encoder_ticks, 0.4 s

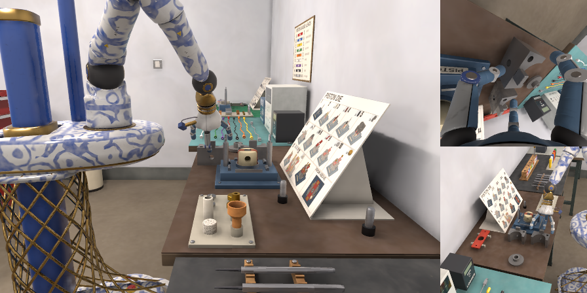R joints 73 48 58 137 -30 19 -67, 386 3 85, 15 47 -87, 28 82 50, 100, tips 0 -25 147, 64 37 147, -65 38 147. Torso joints 571. Base. Camera 179 -1050 337, 22 95 -24, 97 -23 -1
2876,2594,2705,3603,1707,2268,1284,100,0,-25,147,64,37,147,-65,38,147,571,0,0,2048

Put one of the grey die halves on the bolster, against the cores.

2848,2600,2684,3599,1701,2249,1294,102,0,-25,147,66,38,147,-66,38,146,571,0,0,2048
